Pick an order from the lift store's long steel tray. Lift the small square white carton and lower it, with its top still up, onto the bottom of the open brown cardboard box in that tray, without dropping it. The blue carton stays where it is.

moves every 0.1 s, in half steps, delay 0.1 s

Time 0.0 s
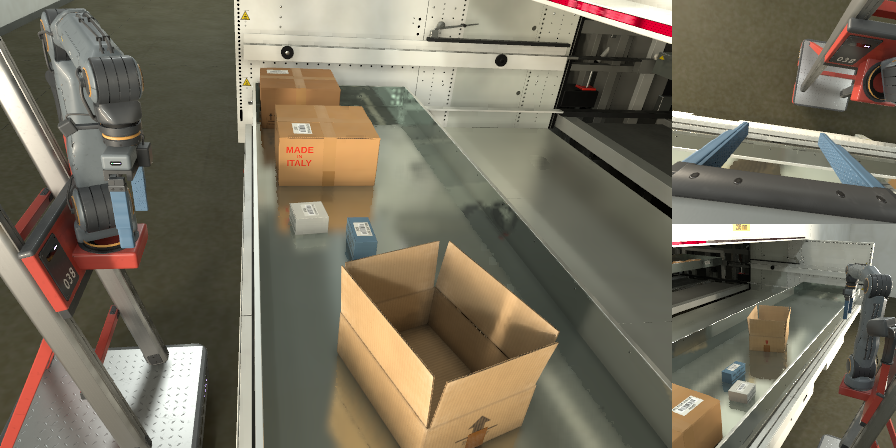C530 R412632465501600500485500599128e354562554

hold
R503492508
R509482519
R516466538
R525448557
R532436572500500498500
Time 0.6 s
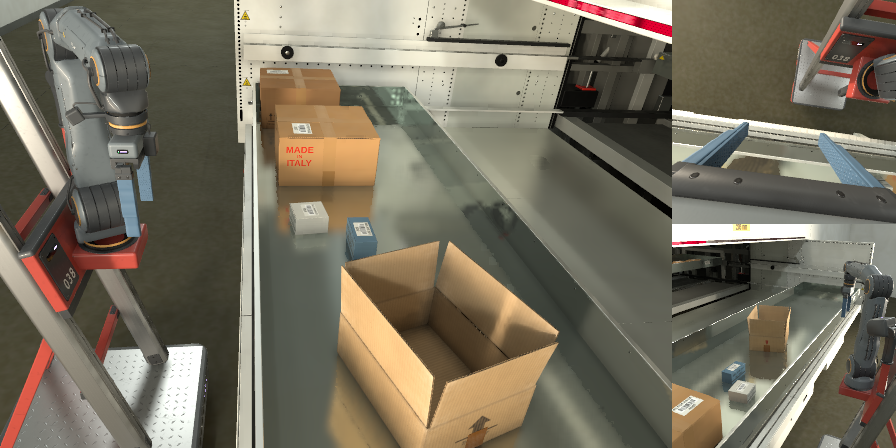C530 R415627471500600500485500599128e352562555

R535436580
R536436583501498496500
R538438587503498495500
R541440591503498495500
R543444590503498495500
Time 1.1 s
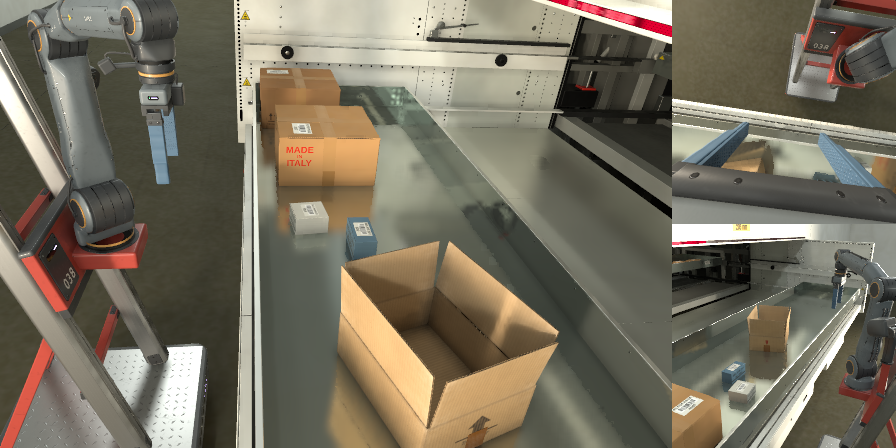C530 R424609493503600500484501599128e344563560

R541448593503498495500
R541452595503498495500
R544456596503498493500
R546460596503498493500
R546466598505498493500
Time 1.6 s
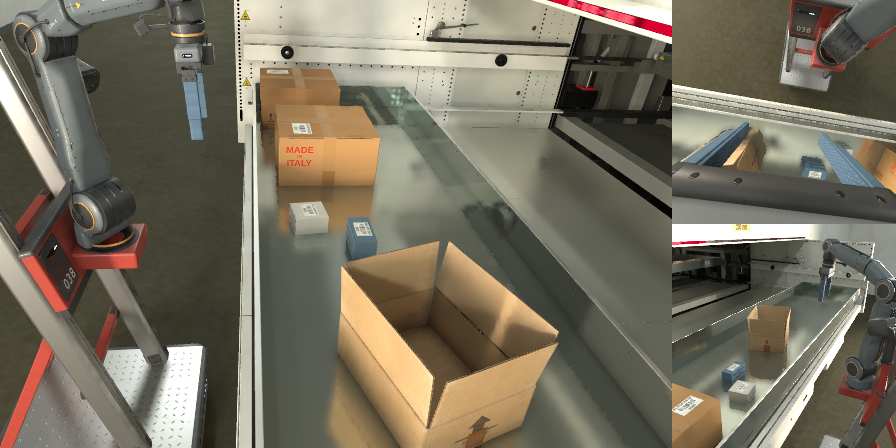C530 R435596518507600500483501598128e339564556

R549470602505496493500
R549474604503496493500
R549480604503498493500
R549488604505498491500
R549494604505496491500
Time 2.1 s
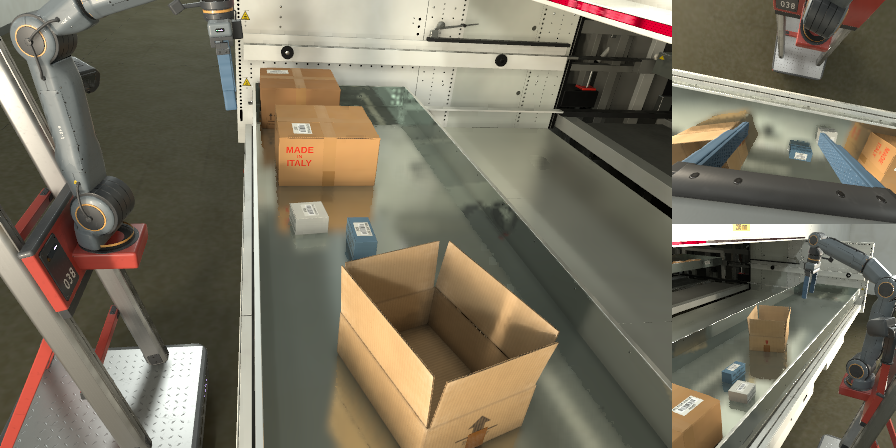C530 R447589545512599502481501598128e342563549

R551502603505496493500
R551508605505498493500
R549516606505498493500
R549524604505496491500
R550534599503496491500
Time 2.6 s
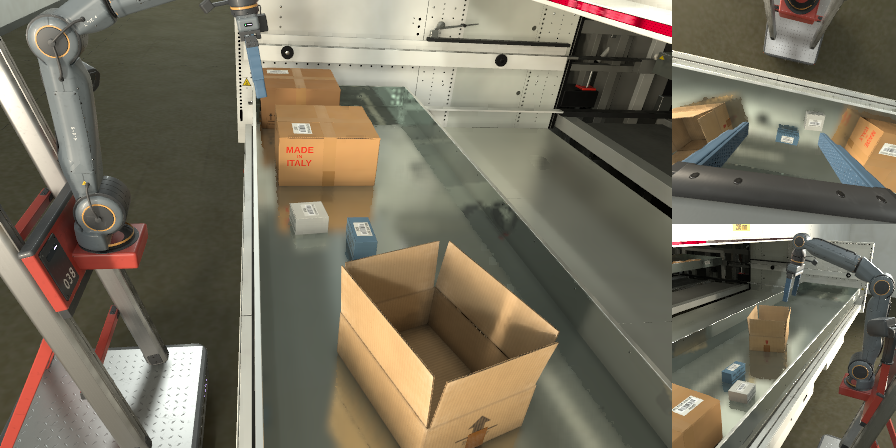C530 R460591573518598504478500598128e351562546

R548542598503496493500
R546552596503496493500
R543560590503498493500
R539568583503498493500
R539578579503498495500
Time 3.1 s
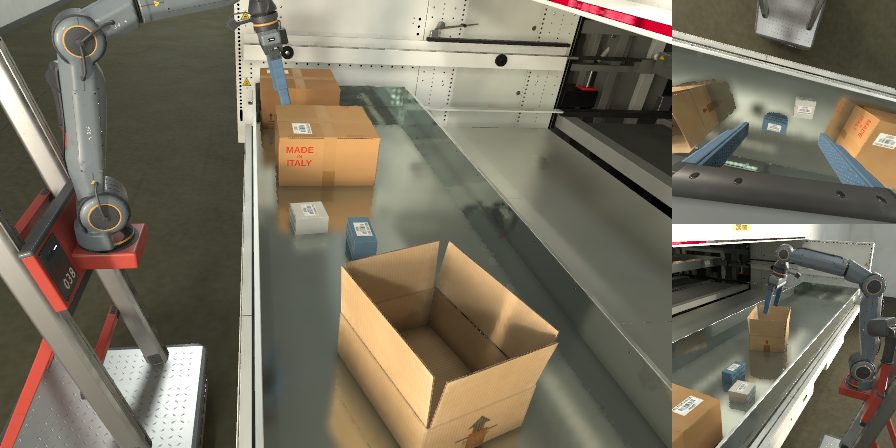C530 R471604597523597505476501597128e361562549

R536584573503498495500
R533592566503498493500
R528594558
R525598553503498495500
R524604547
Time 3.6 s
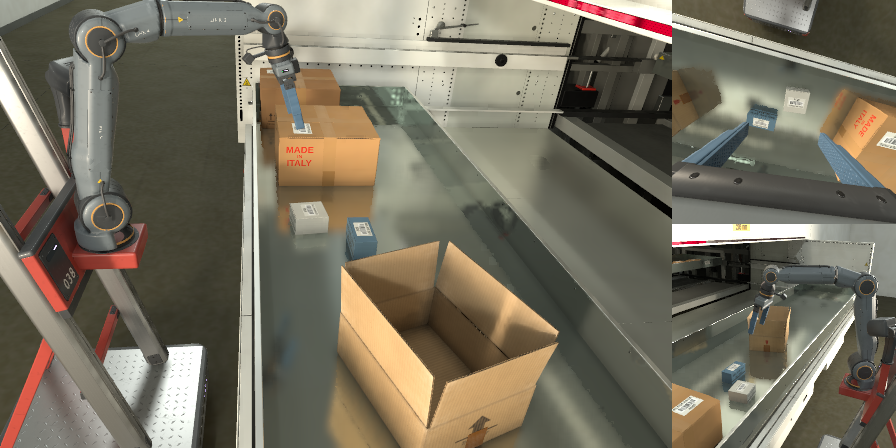C530 R479627615527596506475500597128e369562554

R519604542501498496500
R518610536
R515610530502498498500
R512610524
R509610521
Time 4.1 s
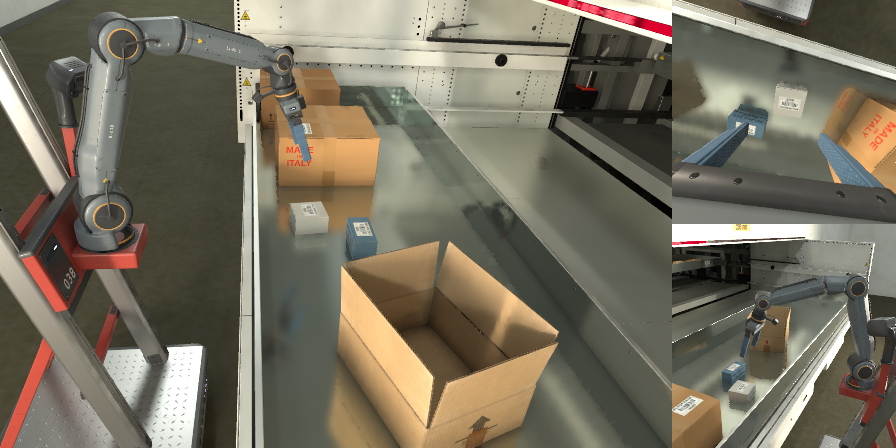C530 R484656625528596507474500596128e377564560

R508612515
R506612511
R504606510
R503598506
R501578504
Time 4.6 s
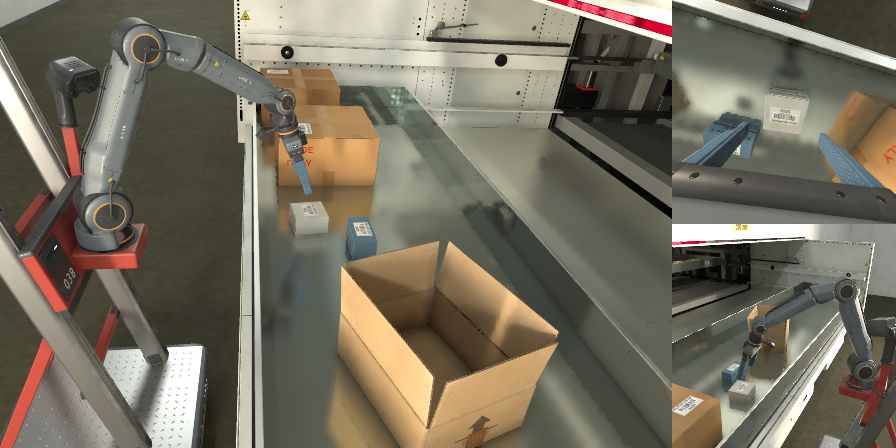C530 R485685628528596508474500596128e387568568

R500552500
R500528500
hold
hold
hold
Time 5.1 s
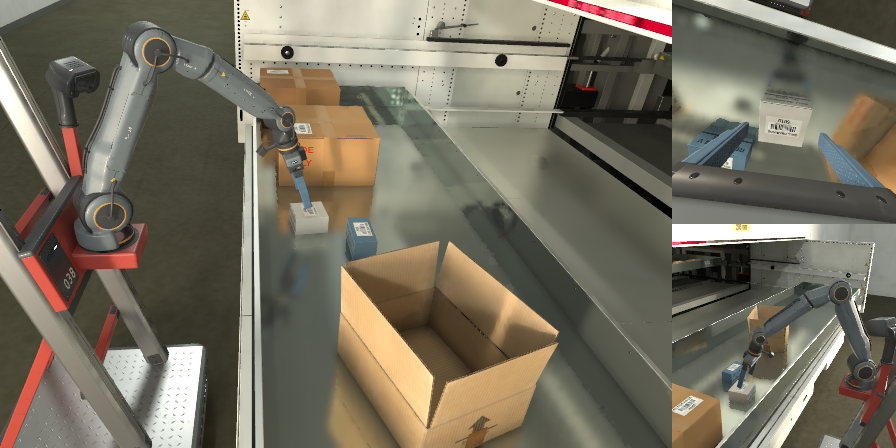C530 R485695628529596508474500596128e392570571

R502502502
R506510501
R512524502
R519542503
R523558504
R523566504500502500500
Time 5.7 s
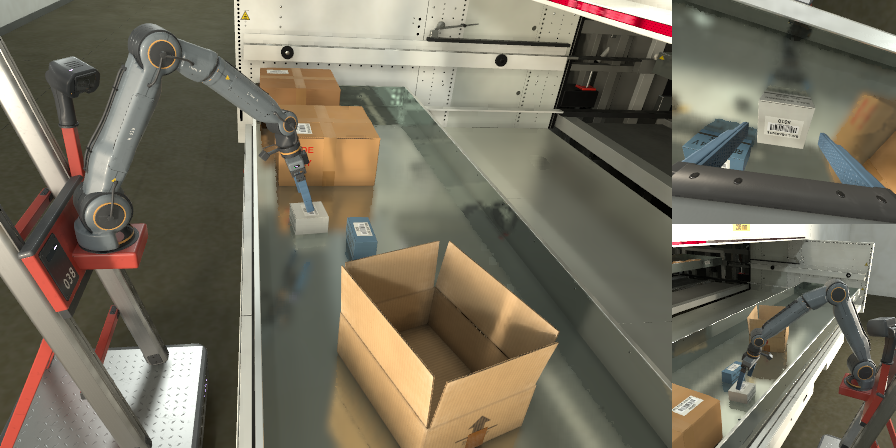C530 R487700629528596508474500596128e395572573

R519568505
R515560504
R513550504
R509534503
R504522501
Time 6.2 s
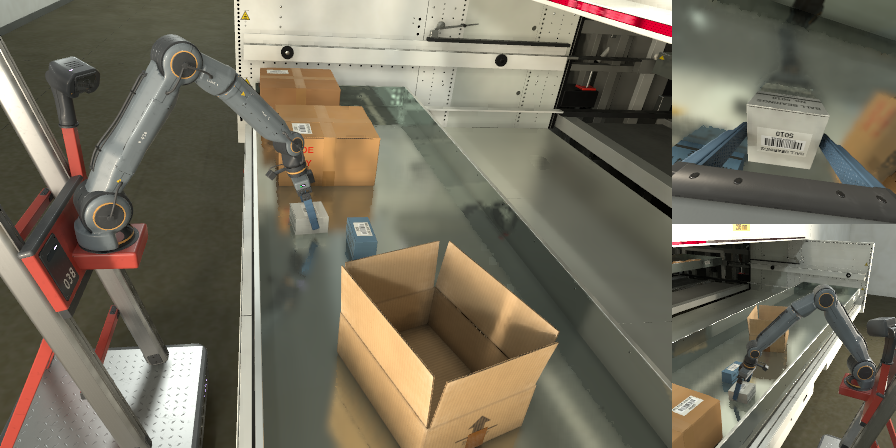C530 R492716630528596507475500597128e406579580

R502510500
hold
hold
R500500500500500500467
hold
hold
